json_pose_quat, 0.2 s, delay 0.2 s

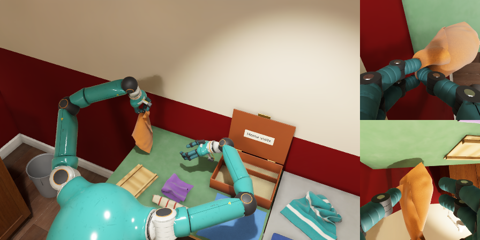R 560 -115 142, 0 85 -53, -100 1 1, 45, tips 0 -31 145, 12 30 146, -12 31 147. L 586 128 304, 43 0 -90, -87 25 -41, 0, tips 0 5 145, 12 -7 146, -12 -7 147. Base. Camera -461 -559 1336, 68 32 -66, 43 -90 0
{"right": {"position": [0.560, -0.115, 0.142], "rotation": [0.341, -0.616, 0.622, 0.342], "gripper": 0.045, "thumb": [0.000, -0.031, 0.145], "index": [0.012, 0.030, 0.146], "middle": [-0.012, 0.031, 0.147]}, "left": {"position": [0.586, 0.128, 0.304], "rotation": [0.172, -0.595, 0.773, -0.135], "gripper": 0.000, "thumb": [0.000, 0.005, 0.145], "index": [0.012, -0.007, 0.146], "middle": [-0.012, -0.007, 0.147]}, "base": [0.000, 0.000, 0.000]}

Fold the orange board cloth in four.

{"right": {"position": [0.561, -0.112, 0.141], "rotation": [0.343, -0.615, 0.621, 0.344]}, "left": {"thumb": [0.000, -0.012, 0.136], "index": [0.012, 0.005, 0.140], "middle": [-0.012, 0.007, 0.140]}}
